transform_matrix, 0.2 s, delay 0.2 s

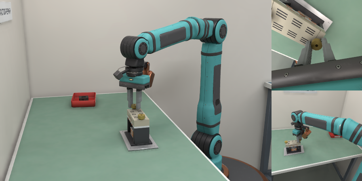R 492 342 981, 0 0 -100, 77 -64 0, 25. Camera 650 1530 1359, -13 -96 -26, -99 14 0
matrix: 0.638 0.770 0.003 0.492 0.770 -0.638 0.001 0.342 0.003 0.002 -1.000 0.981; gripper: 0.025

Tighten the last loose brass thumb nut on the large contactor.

matrix: 0.619 0.785 0.002 0.492 0.785 -0.619 0.000 0.342 0.001 0.002 -1.000 0.982; gripper: 0.040
